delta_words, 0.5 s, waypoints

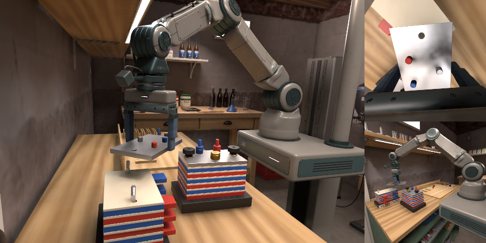R -71 142 525, 0 100 0, -93 0 38, 100. Base. Camera 1180, 1 17 99, 100 -4 0

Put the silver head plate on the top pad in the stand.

R left 18 down 3 near 74 ccw 31 close 14 B500500500
